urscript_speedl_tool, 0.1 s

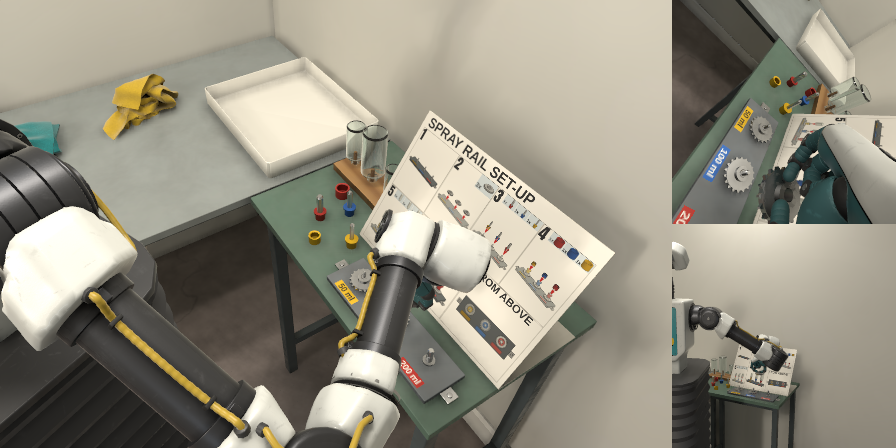R 125 698 513, 20 98 4, -46 6 89, 9, tips 17 29 107, 18 62 108, 6 44 66, -10 41 59, -21 41 53. Base. Camera 1631, 0 72 69, 100 0 0

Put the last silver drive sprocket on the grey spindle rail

speedl(in_tool([0.021, -0.089, 0.129, -0.14, -0.04, -0.61]), a=5)
rq_move(241)
set_thumb([0.000, 0.000, 0.000])
set_index([0.000, 0.000, 0.000])
set_middle([0.000, 0.000, 0.000])
set_ring([0.000, 0.000, 0.000])
set_little([0.000, 0.000, 0.000])
set_base([0.000, 0.000, 0.00])
